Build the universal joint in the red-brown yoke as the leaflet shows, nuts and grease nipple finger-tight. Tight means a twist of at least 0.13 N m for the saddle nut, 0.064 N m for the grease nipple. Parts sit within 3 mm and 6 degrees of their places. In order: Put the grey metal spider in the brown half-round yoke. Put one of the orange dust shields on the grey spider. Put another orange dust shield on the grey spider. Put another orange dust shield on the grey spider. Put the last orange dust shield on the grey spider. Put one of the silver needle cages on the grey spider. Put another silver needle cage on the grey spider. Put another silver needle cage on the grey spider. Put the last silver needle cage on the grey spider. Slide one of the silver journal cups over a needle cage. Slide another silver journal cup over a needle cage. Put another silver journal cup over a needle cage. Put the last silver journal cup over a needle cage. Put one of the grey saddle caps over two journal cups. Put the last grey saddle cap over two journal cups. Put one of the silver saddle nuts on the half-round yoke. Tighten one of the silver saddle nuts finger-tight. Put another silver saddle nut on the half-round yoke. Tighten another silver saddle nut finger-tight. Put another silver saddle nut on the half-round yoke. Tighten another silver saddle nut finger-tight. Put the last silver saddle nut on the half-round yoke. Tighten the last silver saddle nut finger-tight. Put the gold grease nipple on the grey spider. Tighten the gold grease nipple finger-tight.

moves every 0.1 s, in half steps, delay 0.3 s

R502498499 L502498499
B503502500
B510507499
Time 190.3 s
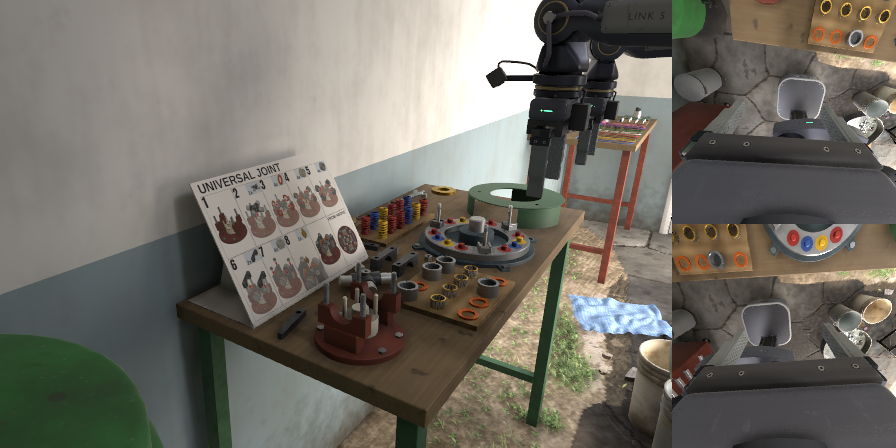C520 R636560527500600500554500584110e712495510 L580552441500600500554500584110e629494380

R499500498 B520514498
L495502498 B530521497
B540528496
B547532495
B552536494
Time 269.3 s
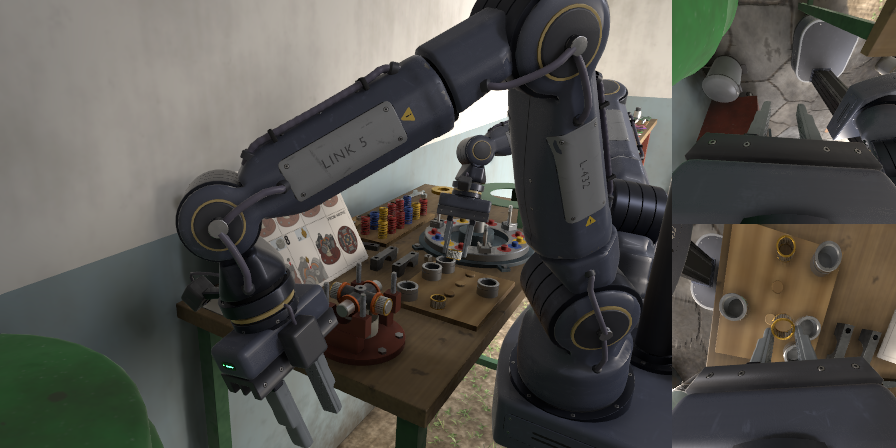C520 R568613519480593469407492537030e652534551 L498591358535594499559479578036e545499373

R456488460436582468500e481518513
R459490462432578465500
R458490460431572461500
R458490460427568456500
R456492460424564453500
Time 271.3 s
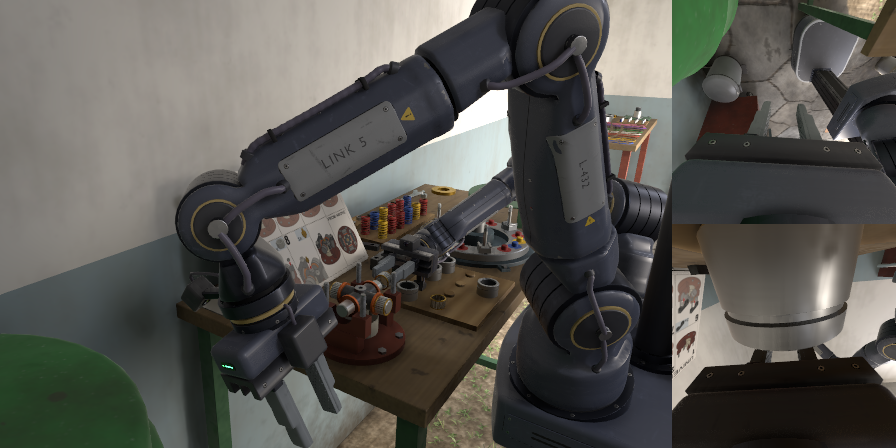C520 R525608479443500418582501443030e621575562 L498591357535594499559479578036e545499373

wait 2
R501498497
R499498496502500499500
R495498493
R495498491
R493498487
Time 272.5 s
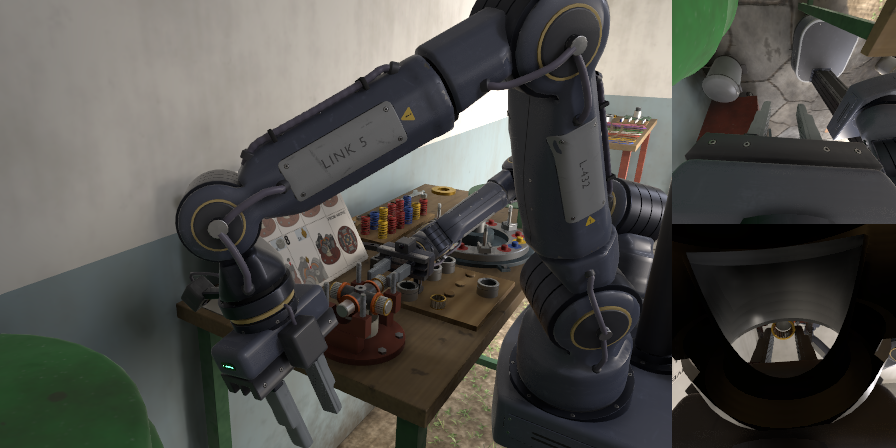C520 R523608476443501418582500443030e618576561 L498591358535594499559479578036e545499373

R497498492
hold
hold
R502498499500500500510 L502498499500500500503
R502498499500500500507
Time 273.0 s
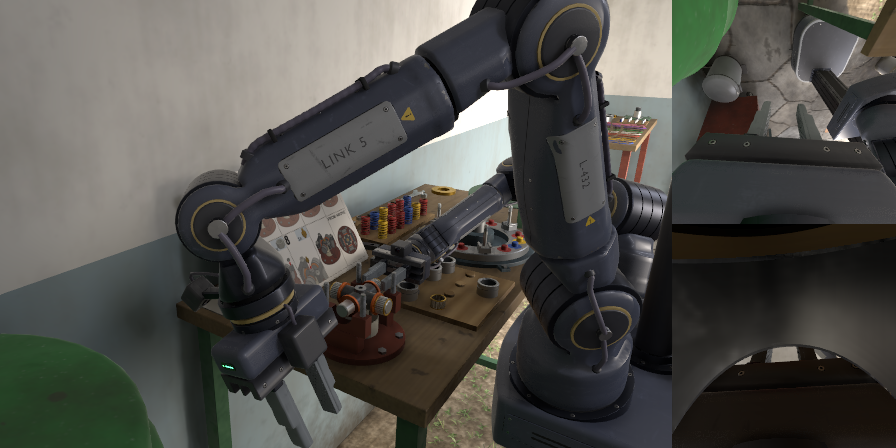C520 R520608472443501418582500443030e615578560 L498591357535594499559479578036e545499373

hold
hold
L505500502
R506498504 L510502516501502502500
R510494511 L518502534501502504500
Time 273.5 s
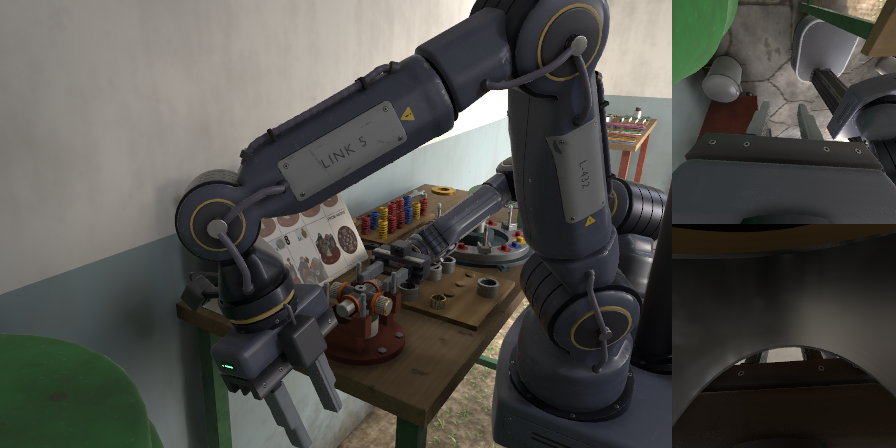C520 R520608472443501418582500443040e615578560 L498591357535594499559479578039e545499373

R519484525504498501500 L532506565502506506500
R530474538511496500500 L543510593503508508500
R548462559525490504500 L550512612503510509500
R567456576538480506500e554356490 L554512617503512509500
R580458588551472507500 L554514617505512509500
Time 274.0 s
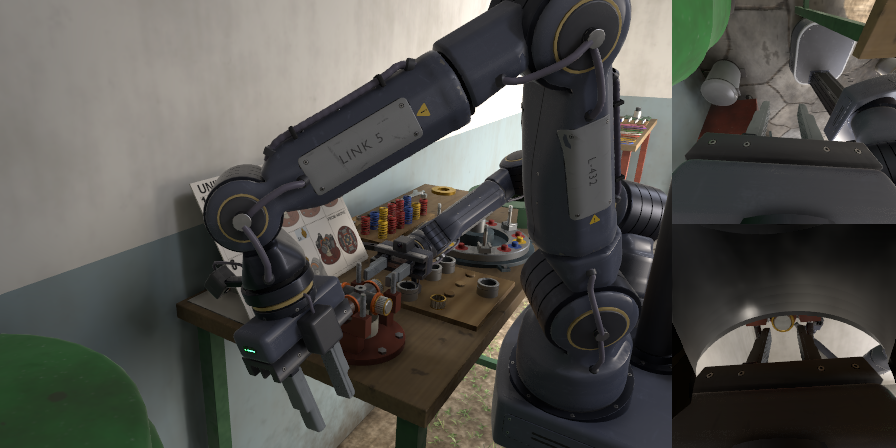C520 R523606475444502417583502444037e617576561 L503592367533594499562479576039e550497373

R589464596558466507500 L554516617505510509500
R595466602560460508500 L555516619505510509500
R598470603558456507500 L554516617503512509500
R595474600551454507500e538430457 L552516617503512509500
R591478595547456507500e530450464 L553518619505512509500
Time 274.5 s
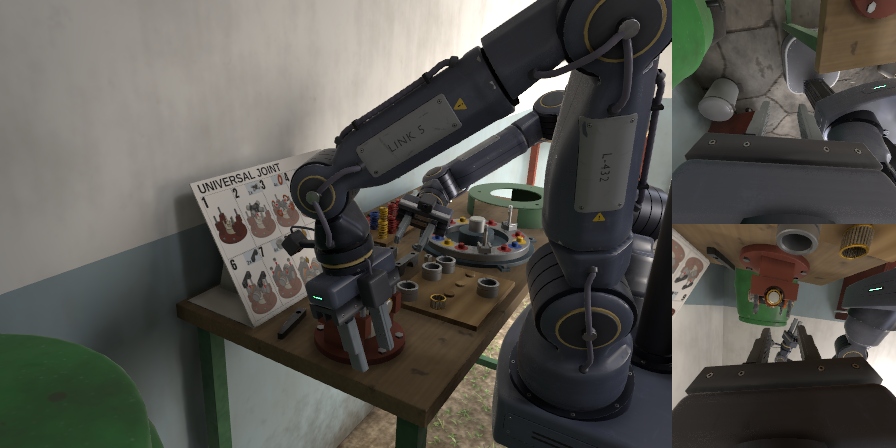C520 R541596497461534414591525468037e630540556 L516596397525597499571483569039e560494373

R570484571536464504500e519468476 L552518617505510509500
R546488547524474502500 L554518617503510509500
R523494522513486500500 L553518619503512509500
L552520617503512508500
L553522619503512508500
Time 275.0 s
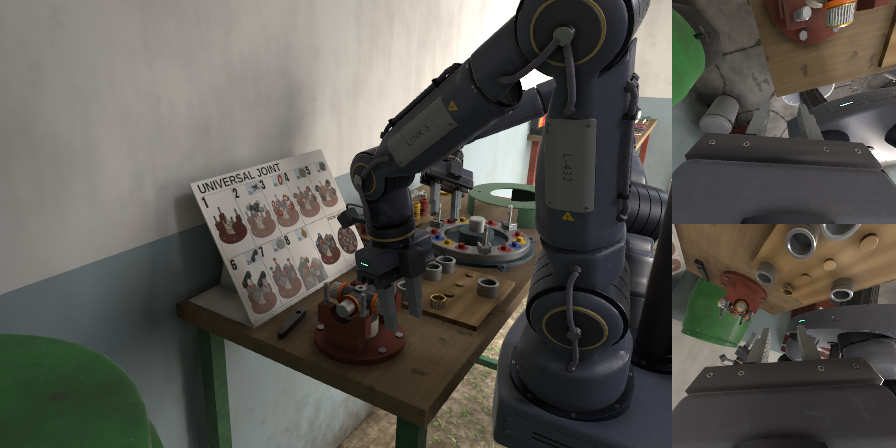C520 R562590519486565425593534512037e640522545 L530601427516599499578488561039e556495375

L552522617503510509500
L553524619503512509500
L552526617503512509500
L551532615503512509500
L548538606503510508500
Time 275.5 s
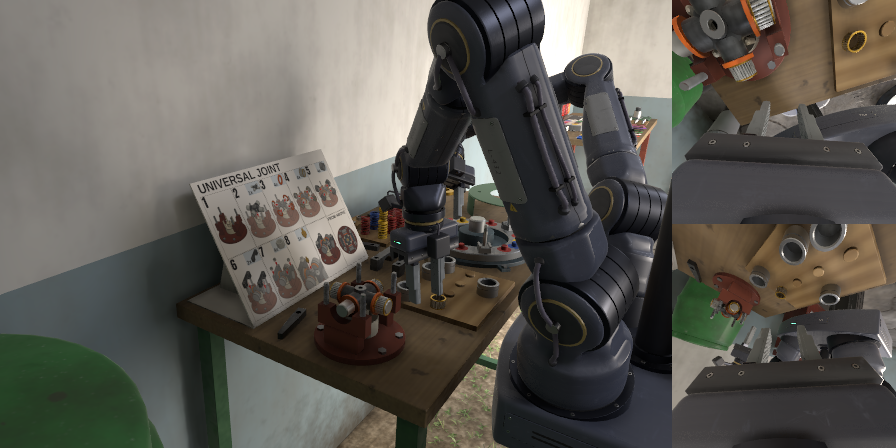C520 R564590521489567427593533517037e640520544 L543606457508600499585494552039e540497395

L540546588503510508500
L527548565502508506500
L515538535501504504500
L505524513
L500510500
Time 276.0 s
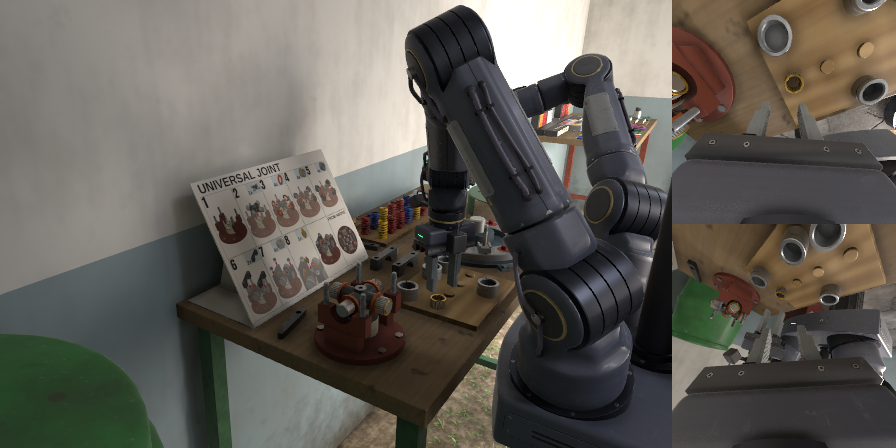C520 R564590521489567427593533517037e640520544 L555616484501600499590500543039e538504425

hold
hold
hold
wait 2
R499498496 L498498494
Le492504496
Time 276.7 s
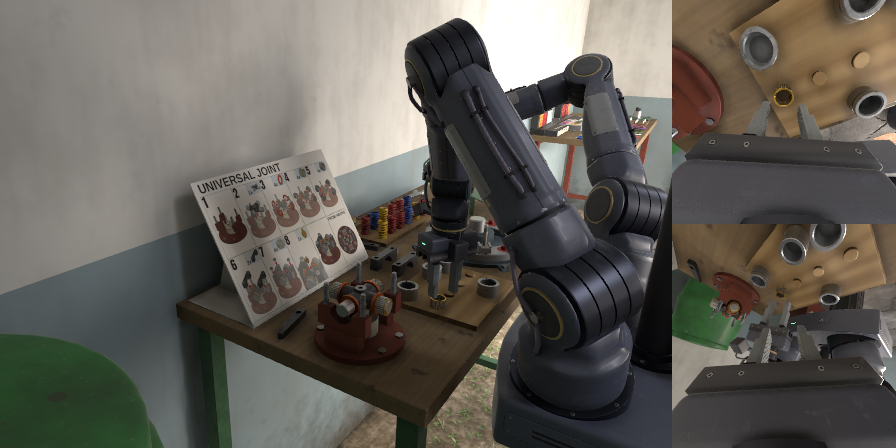C520 R564590521489567427593533517037e640520544 L557621487500600500591500543039e539508433

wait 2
L501500497
hold
L501506497
L499514498
L499524498
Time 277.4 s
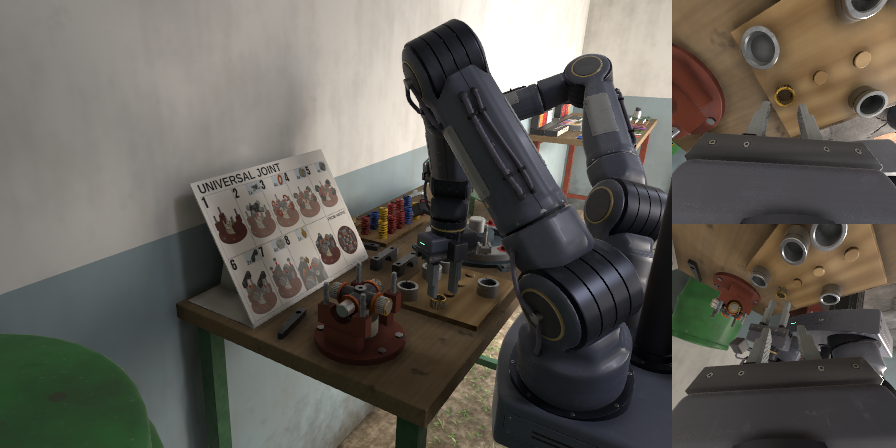C520 R564590521489567427593533517037e640521544 L556621487500600500591500543039e538508433

L501528497
L501522497
L501514497
L499506498
hold
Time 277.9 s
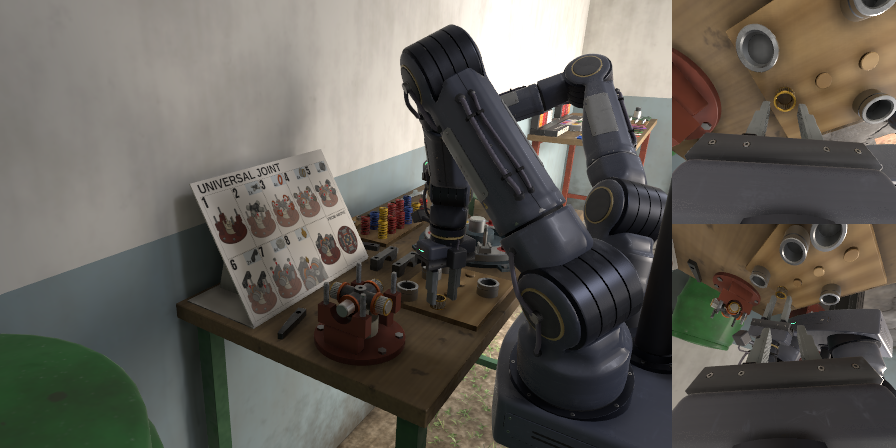C520 R564590521489567427593533517037e640521544 L556625487500600500590500543039e538510436

hold
hold
L501498497500500500461
hold
hold
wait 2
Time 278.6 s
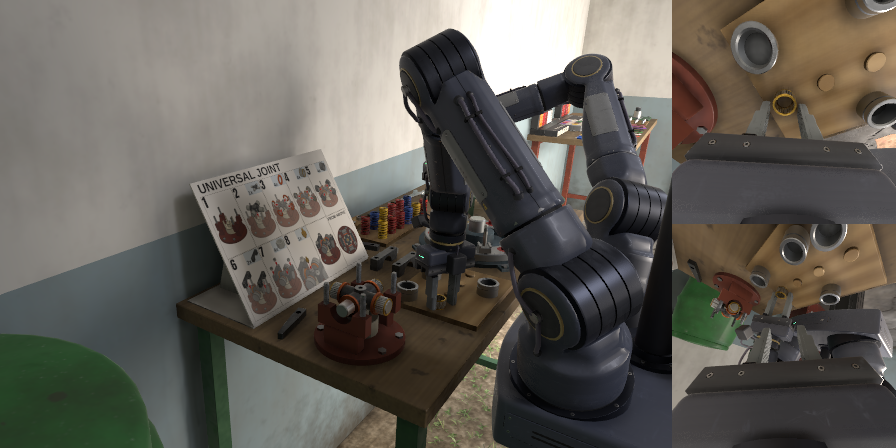C520 R564590521489567427593533517037e640521544 L556627487500600500591500542039e538511437

hold
L499494498
L499486498
L499466496507492495500
L495438493513478489500
L486412484522460479500
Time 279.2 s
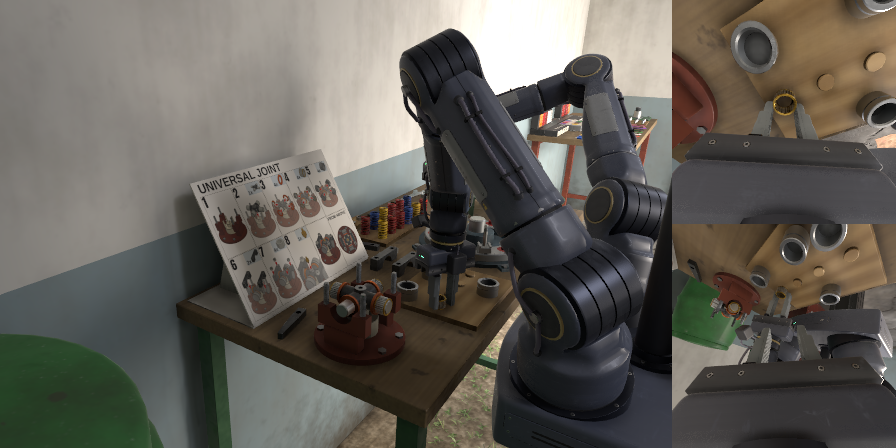C520 R564590521489567427593533517037e640521544 L556627487500600500591500542030e538511437

L474398473531442468500
L460400463534434458500
L449414457530436453500
L443434452524442453500
L437446448521446450500
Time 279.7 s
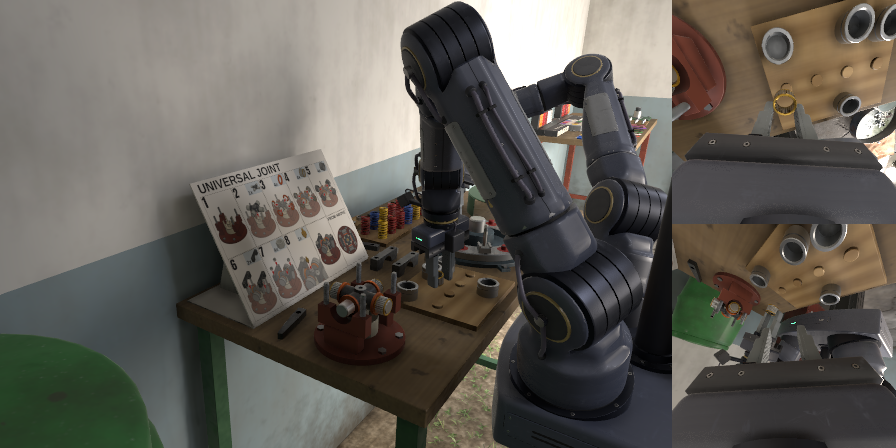C520 R564590521489567427593533517037e640521544 L553610484511598516575481563030e536503416

L431456442517448447500
L425464437517450439500
R501500497 L417472432516450431500
L406480425514448421500
L402496422511454416500e433558456
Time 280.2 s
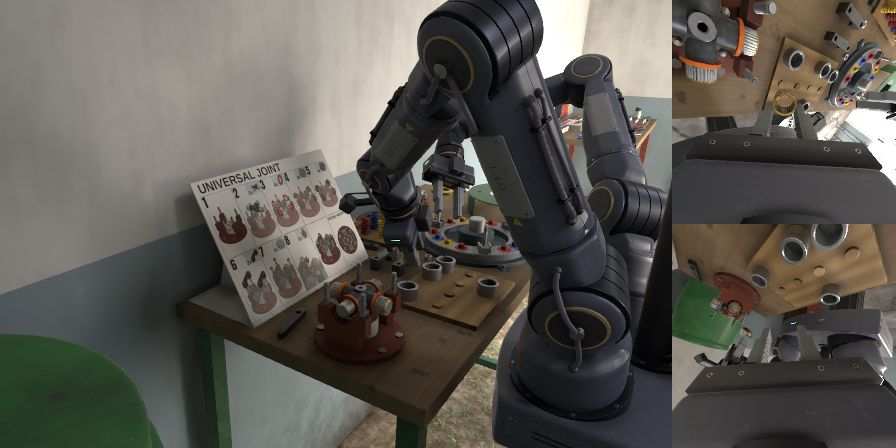C520 R564590521489567427593533517037e640521544 L538593472534581547519445581030e537501382

L402512422509460410500
L411534429506468409500
L422558443505476407500
L445574464503484412500
L473576488502490427500
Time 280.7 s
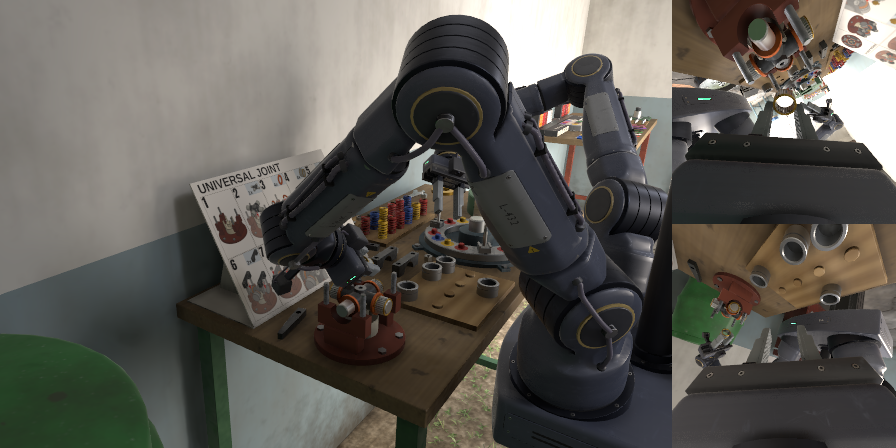C520 R564590521489567427593533517037e640521544 L514590453553544573447450568030e525512370

L496560506501494449500
L509532514501498474500
L510512511499500492500
hold
hold
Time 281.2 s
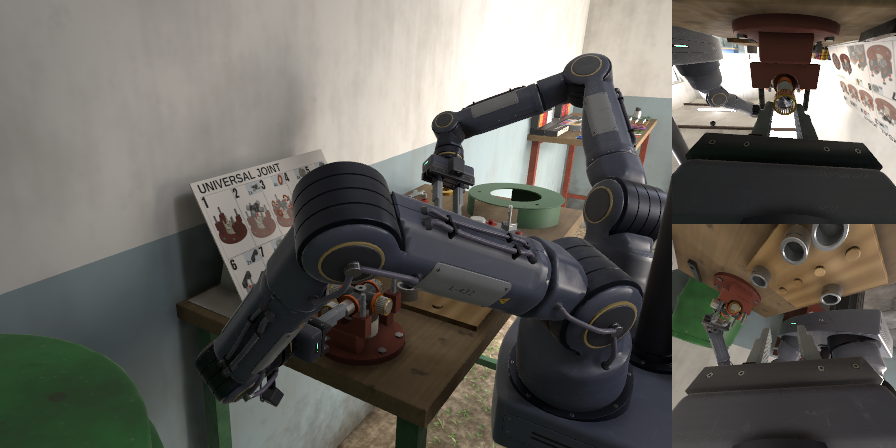C520 R563590520489567427593533517037e640521544 L502606446558502582418497558030e504542367

hold
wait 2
L503498501
hold
L503498501
hold
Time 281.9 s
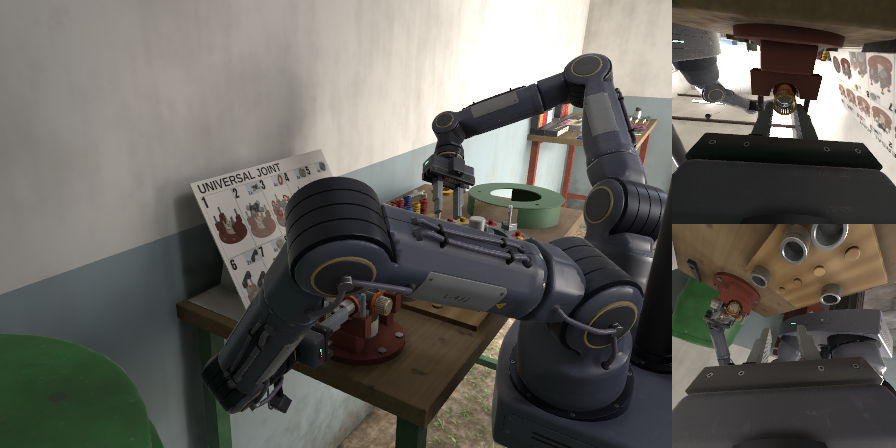C520 R564590521489567427593533517037e640521544 L503608447558500582418500558030e503545368

hold
L503498501
L505498502502500499500
L506498504
L508500506501498497500
L510498509
L510498511
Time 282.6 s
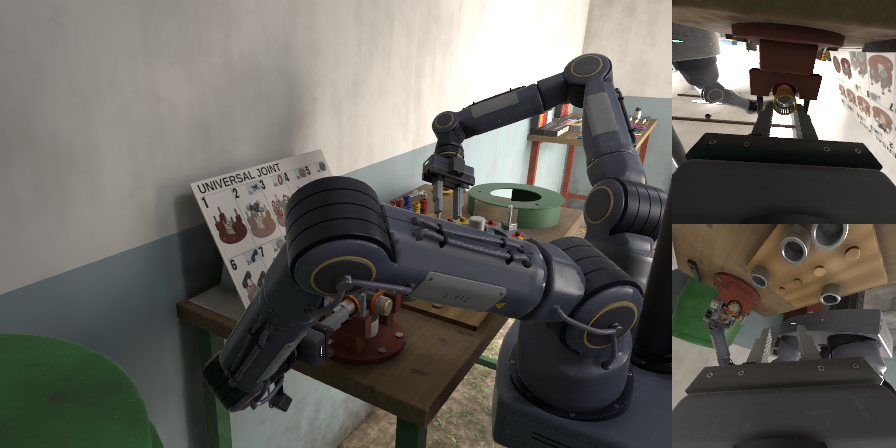C520 R564590521489567427593533517037e640521544 L503608448558500582418500558030e503545368

L512498515
L515500518
L515498518
L514498516
L510498511
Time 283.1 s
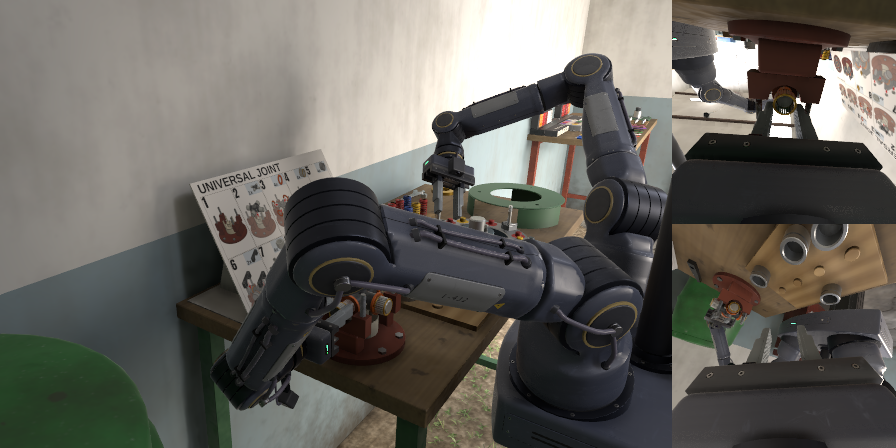C520 R564590521489567427593533517037e640521544 L505608451557499582418500557030e503545369

hold
L505500502
hold
hold
R502498499500500500515 L503498503500500500510
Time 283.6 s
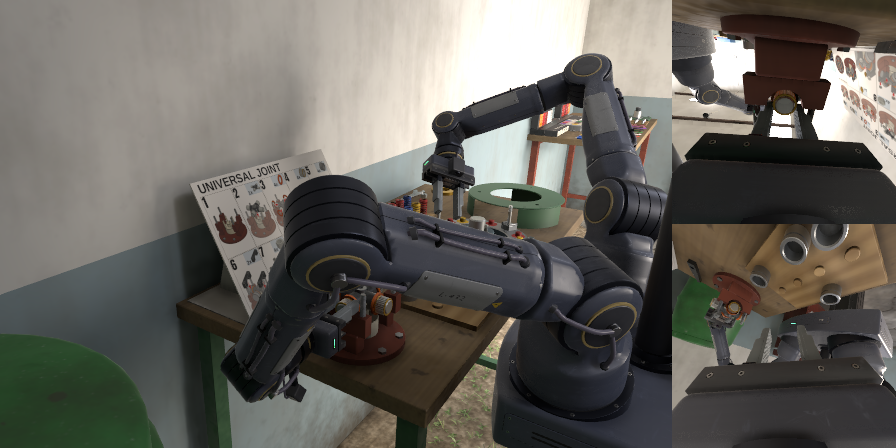C520 R564590520489567427593533517037e640521544 L508608454557499582418500557030e502545370

L503498503500500500507
hold
hold
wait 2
R503506503506502498500 L501500496
R506516511514506493500 L499498492
